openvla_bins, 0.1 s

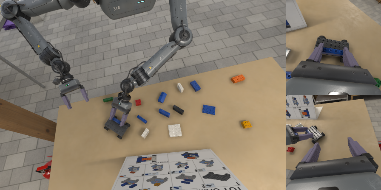R -351 45 780, 39 92 10, -92 39 -5, 90. L -142 140 785, -32 91 26, -84 -40 37, 63. Camera 785, -15 -47 -87

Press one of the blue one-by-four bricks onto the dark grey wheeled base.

128 128 128 128 128 128 244 128 128 128 128 128 128 143
